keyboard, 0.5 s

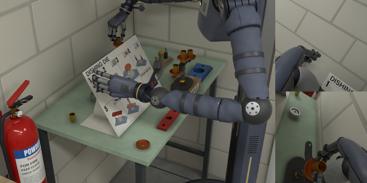R -113 814 1883, 0 100 0, -79 0 -61, 23, tips 15 25 125, 24 62 125, 6 64 126, -10 40 66, -21 39 59. L -108 686 1262, -42 18 89, 88 32 35, 96, tips 15 12 123, 21 -106 124, 4 -106 125, -13 -107 122, -28 -104 102. Base. Camera 989, -1 51 86, 100 2 0

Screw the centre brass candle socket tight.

R> e48 x18 thumb 1 9 -2 index -1 -3 -1 middle 0 -3 -2 ring 0 0 -5 little 1 0 -3
